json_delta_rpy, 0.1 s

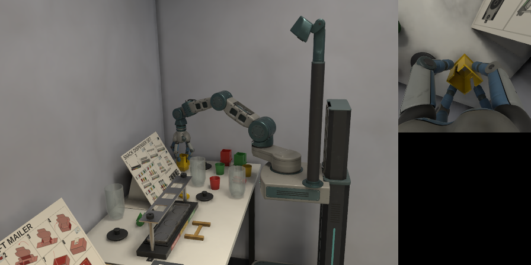R 668 -257 88, 0 0 -100, 94 -33 0, 71, tips 0 -45 157, 36 0 163, 0 45 157, -36 0 163. Base. Camera -6 1796 851, 26 -93 -28, -97 -26 -4

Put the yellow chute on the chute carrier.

{"arm": {"position": {"x": 0.0, "y": -0.1, "z": 11.7}}}
